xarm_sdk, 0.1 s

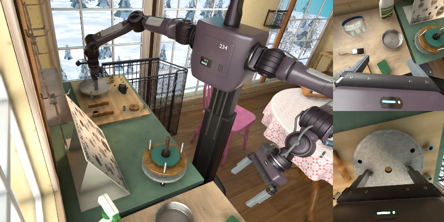R 317 -699 72, 0 0 -100, -41 -91 0, 109. L 492 392 259, 44 -36 -83, -64 -77 -1, 110. Base. Camera 1032 481 836, -64 -51 -57, -67 73 11
right.set_servo_cartesian([317.2, -698.9, 71.7, -180.0, 0.2, -24.5])
right.set_gripper_position(840)
left.set_servo_cartesian([491.8, 391.9, 259.1, -179.6, -34.2, -39.9])
left.set_gripper_position(850)
base.move(0.0, 0.0, 0.0)

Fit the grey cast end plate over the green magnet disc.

right.set_servo_cartesian([318.1, -698.5, 71.6, -179.8, 0.0, -23.1])
right.set_gripper_position(829)
left.set_servo_cartesian([491.8, 391.9, 259.2, -179.7, -34.3, -39.9])
base.move(0.0, 0.1, 0.0)
